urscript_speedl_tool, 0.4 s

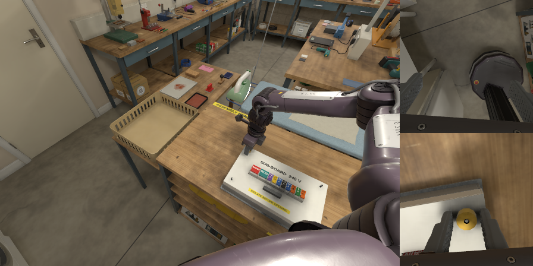R 226 647 464, 0 100 0, 63 0 77, 34. L -512 375 62, 0 100 0, 84 0 55, 110. Base. Head -21 49. Camera 1596, 0 75 66, 100 0 0

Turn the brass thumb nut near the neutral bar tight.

speedl(in_tool([-0.001, 0.000, -0.001, 0.00, -0.01, -1.10]), a=5) # right
rq_move(220) # right
speedl(in_tool([0.000, 0.000, 0.000, 0.00, 0.00, 0.00]), a=5) # left
rq_move(0) # left
set_base([0.000, 0.000, 0.000])
set_head([0.00, 0.00])
